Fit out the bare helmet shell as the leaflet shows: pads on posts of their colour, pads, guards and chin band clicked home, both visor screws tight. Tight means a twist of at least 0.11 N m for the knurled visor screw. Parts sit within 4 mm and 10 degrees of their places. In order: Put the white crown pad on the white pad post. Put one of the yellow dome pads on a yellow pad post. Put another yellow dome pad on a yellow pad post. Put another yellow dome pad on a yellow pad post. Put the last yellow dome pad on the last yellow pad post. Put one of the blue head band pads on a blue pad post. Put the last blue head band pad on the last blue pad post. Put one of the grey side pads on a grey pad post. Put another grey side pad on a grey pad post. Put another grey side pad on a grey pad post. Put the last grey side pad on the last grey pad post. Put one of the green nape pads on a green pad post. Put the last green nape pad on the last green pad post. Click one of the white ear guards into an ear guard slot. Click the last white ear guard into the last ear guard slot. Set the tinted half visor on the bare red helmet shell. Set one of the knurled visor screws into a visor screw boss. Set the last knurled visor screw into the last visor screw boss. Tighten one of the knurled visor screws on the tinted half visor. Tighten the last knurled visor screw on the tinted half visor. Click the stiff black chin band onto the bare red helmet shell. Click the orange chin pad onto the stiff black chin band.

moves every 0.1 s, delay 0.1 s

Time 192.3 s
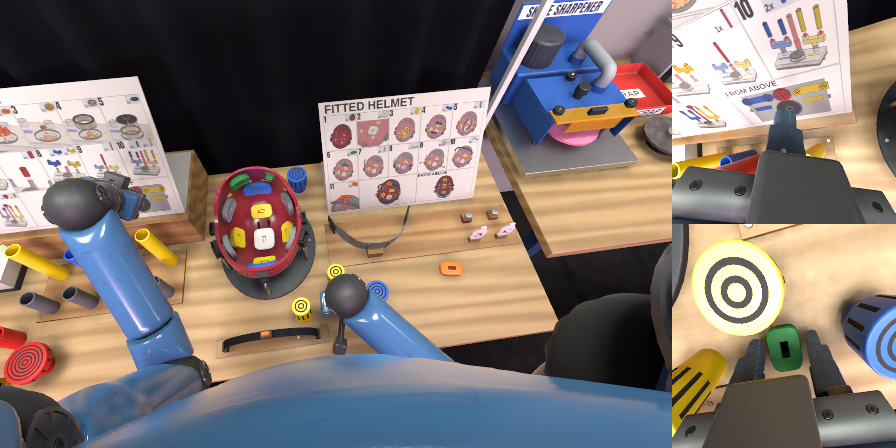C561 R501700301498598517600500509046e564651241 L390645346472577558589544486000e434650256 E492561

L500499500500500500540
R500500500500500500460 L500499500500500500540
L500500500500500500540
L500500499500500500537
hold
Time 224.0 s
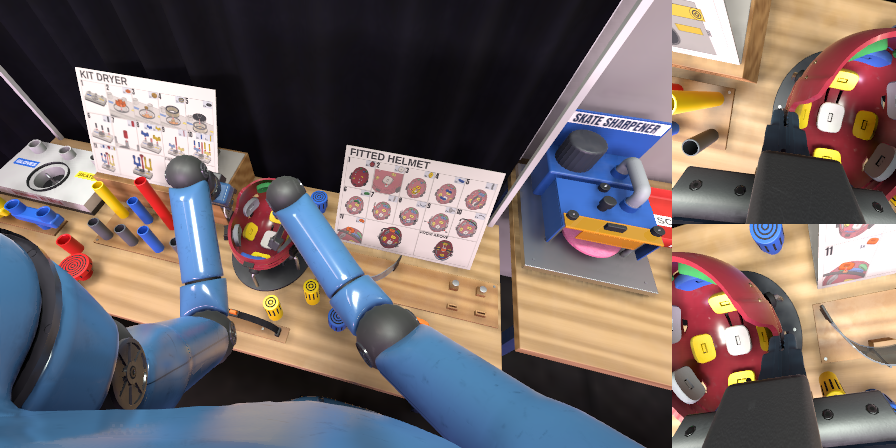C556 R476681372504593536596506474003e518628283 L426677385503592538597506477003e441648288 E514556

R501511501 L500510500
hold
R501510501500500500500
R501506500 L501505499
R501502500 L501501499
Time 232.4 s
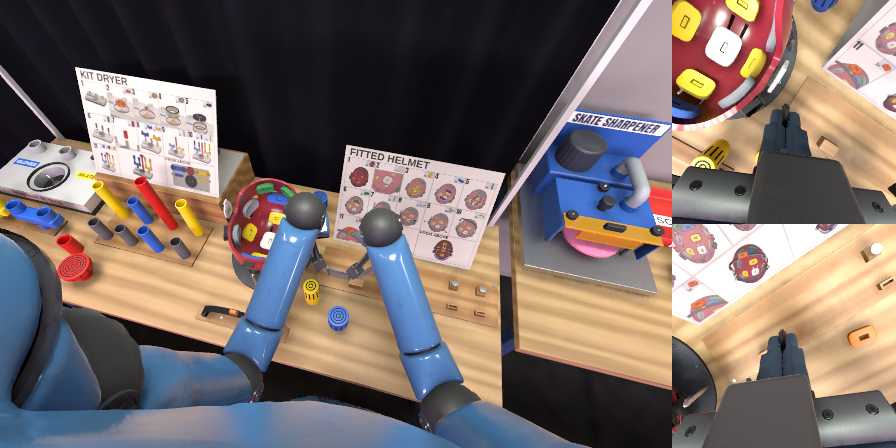C556 R528680347519594528581501441006e543649259 L479678360495594534599501513006e455653271 E514556

R454482500 L454481500
R451487505500499502500 L452486504500499501500
R451491508 L451490507500499501500
R451494510 L451493510500499502500
R451498512500500502500 L452496512
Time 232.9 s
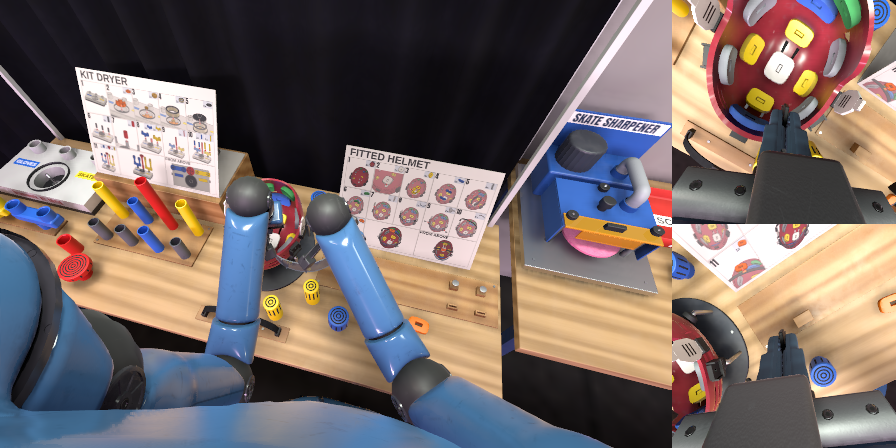C556 R502672349517595528581502442006e532644267 L453670361493594533599503514006e451653271 E514556

R451501514 L452500513
R453503514500499502500 L454503514500499501500
R457507512 L458507512500499502500
R464510509500499502500 L465510509
R474512506 L475513506
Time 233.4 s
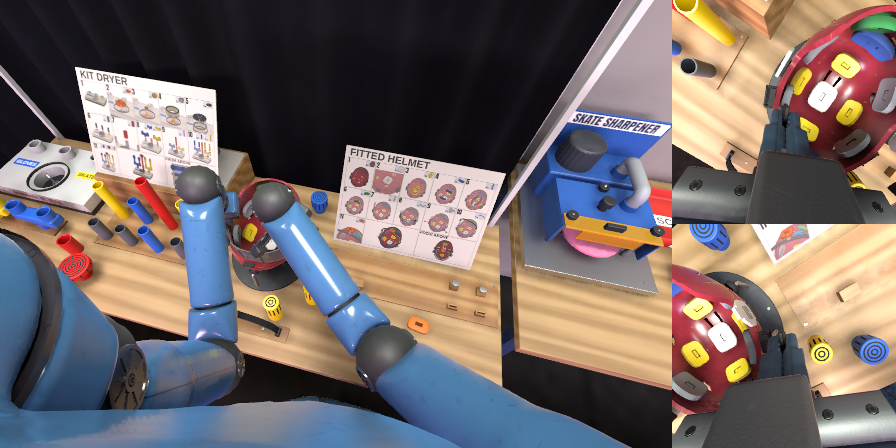C556 R478674356516595527581503442006e518633277 L428671367490594533599505515006e446652277 E514556

R485514503 L486515503
R494511501 L495512501
R499505500
hold
L501501500
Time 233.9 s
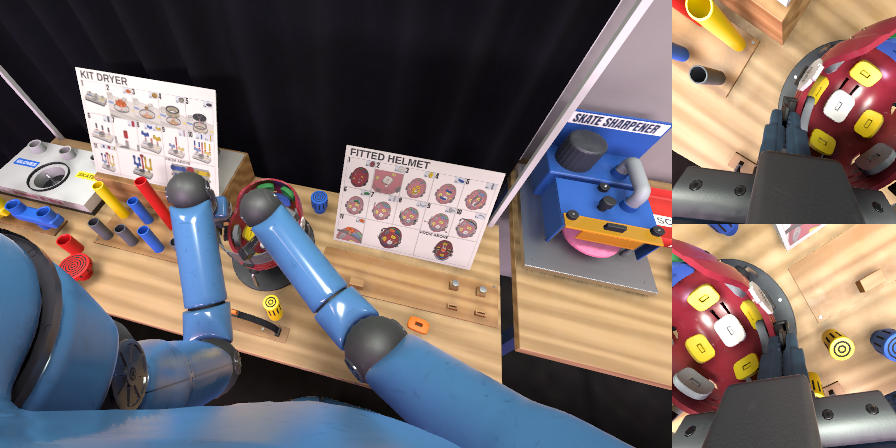C556 R472680357514595528582504442006e513629279 L422676369489594533599506515006e444652277 E514556

L501501500500500500500
R500500500 L501501500
R501501499 L502502499
R502502499501500501500 L503503499
R502502500 L503503501
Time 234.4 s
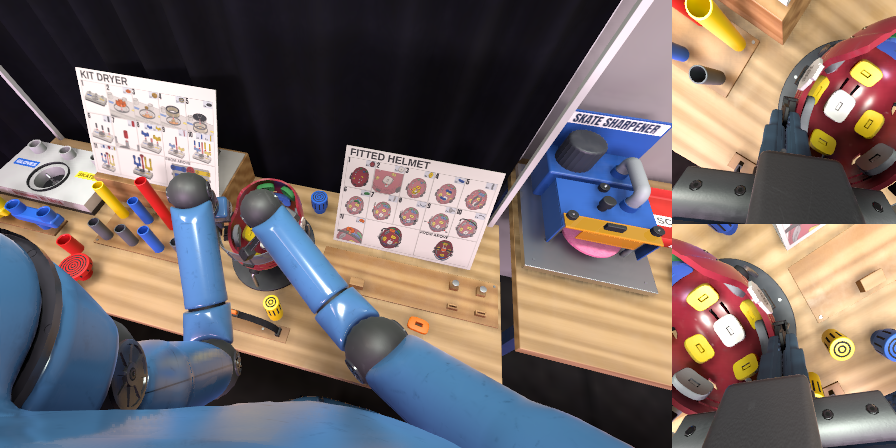C556 R472680357514595528582505442006e514629279 L423677369489594533599506515006e445652277 E514556

R502501502 L502503502500500500500
R501500504 L502502504
R501500505 L502501505
R502500505 L502501505
R502500504 L502502504
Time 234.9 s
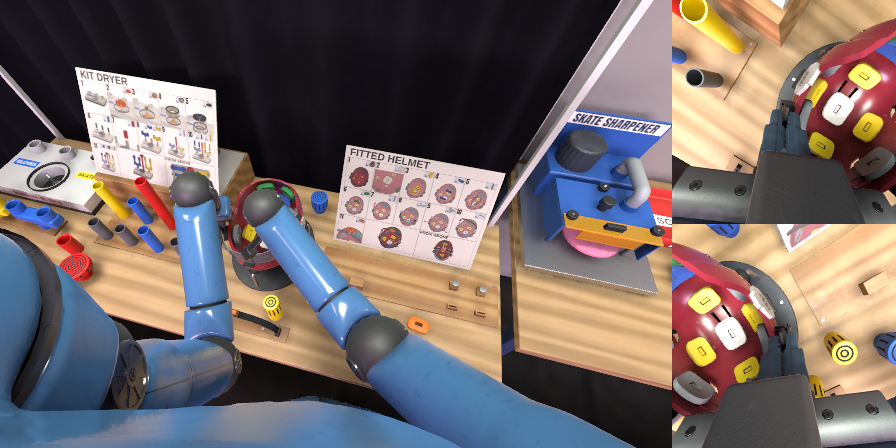C556 R472681359514595528582506442006e514629279 L423678371489594534599506515006e445652278 E514556

R501502502 L502503502
R500504501 L501504501
R500505500 L500506500
R500503500 L500506500
hold
